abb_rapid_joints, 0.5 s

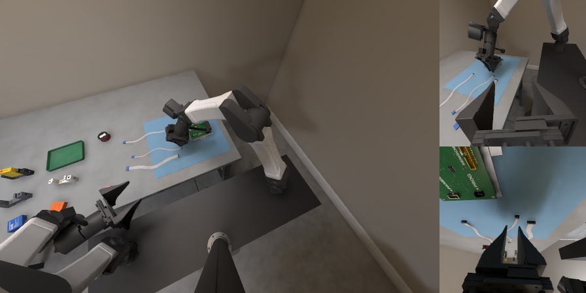R joints 35 35 92 27 67 -39, 426 11 844, 10 55 -83, -98 18 0, 22. L joints -35 -18 155 81 22 51, 210 197 1006, 35 -89 -30, -93 -37 1, 75. Camera 13 -25 1488, 44 -19 -88, -39 -92 0
T_ROB_R: MoveAbsJ [35.5,35.2,91.7,27.3,67.3,-38.6], vmax, fine, tool0;
T_ROB_R: g_MoveTo 22.2;
T_ROB_L: MoveAbsJ [-35.3,-18.2,155.0,80.9,22.0,50.9], vmax, fine, tool0;
T_ROB_L: g_MoveTo 75.0;

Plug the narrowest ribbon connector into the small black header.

T_ROB_R: MoveAbsJ [35.7,35.7,92.2,26.4,67.4,-38.4], vmax, fine, tool0;
